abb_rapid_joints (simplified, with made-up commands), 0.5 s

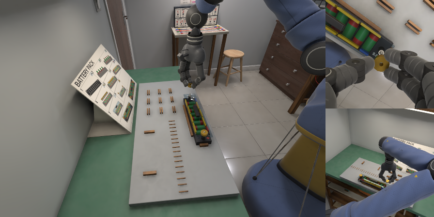R joints 4 127 0 126 -69 31 -141, 494 -547 962, 1 0 -100, 4 -100 0, 13, tips 0 -19 176, 15 16 178, -15 17 178. Torso joints 469. Base. Camera 930 -93 1332, -40 -66 -64, -83 55 -5
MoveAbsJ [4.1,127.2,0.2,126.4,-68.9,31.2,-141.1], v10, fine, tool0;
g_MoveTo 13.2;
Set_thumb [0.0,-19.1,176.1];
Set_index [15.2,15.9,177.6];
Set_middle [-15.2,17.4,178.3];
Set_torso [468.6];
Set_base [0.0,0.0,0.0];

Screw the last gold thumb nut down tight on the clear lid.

MoveAbsJ [4.1,128.1,-0.7,126.7,-68.2,31.2,-144.9], v10, fine, tool0;
g_MoveTo 0.0;
Set_thumb [0.0,-15.6,175.1];
Set_index [15.2,13.2,176.7];
Set_middle [-15.2,13.4,177.3];
